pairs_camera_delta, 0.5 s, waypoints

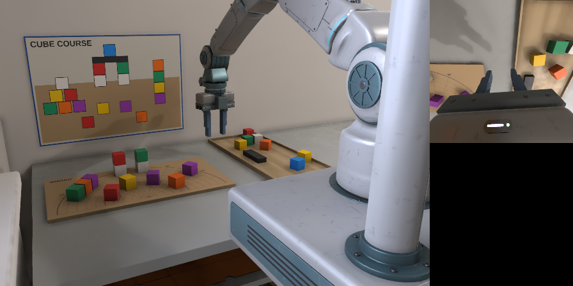R 2 -36 1165, 1 96 29, 86 -16 49, 41. Base. Camera 382, -1 -96 -29

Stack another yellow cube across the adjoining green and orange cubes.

position x=+84 y=+2 z=+61 rotation rx=+0.1 ry=-2.2 rz=-0.6
